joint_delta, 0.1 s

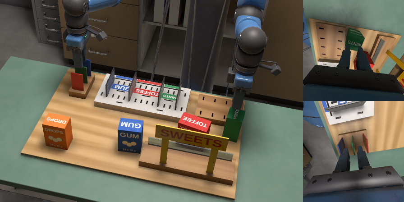R joints -3 19 91 0 -110 76, 544 -195 134, 0 0 -100, 96 28 0, 24. L joints 18 10 108 0 -114 -91, 472 340 157, 7 2 -100, 96 28 7, 20. Torso joints 830. Base. Camera 1453 538 1078, -64 -32 -70, -49 87 5

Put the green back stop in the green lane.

R501492476500532503500 L500500500500501500500 B500500500
